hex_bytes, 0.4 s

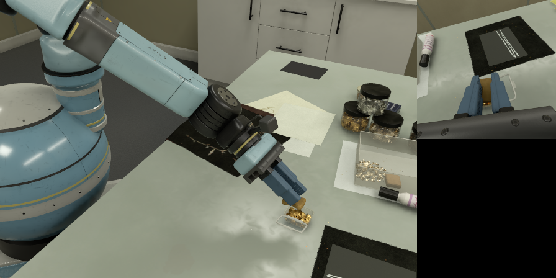R 170 500 570, 70 55 -46, -55 0 -83, 19. Camera 582, 0 55 84, 100 -1 0

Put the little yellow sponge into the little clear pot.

7DF7A884483480F7EACDA
